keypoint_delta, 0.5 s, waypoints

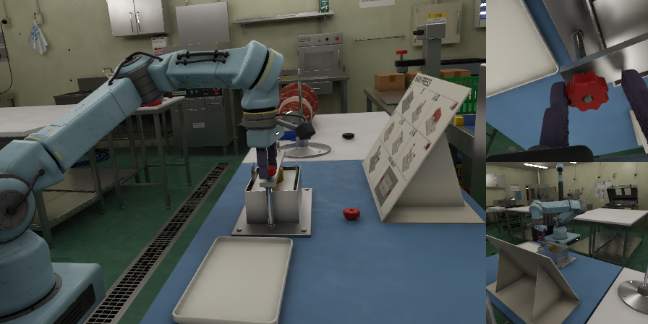R 23 228 745, 0 100 0, 38 0 93, 45. Camera 364, -2 27 96, 100 8 0

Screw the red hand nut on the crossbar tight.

R514499494546500499453500501
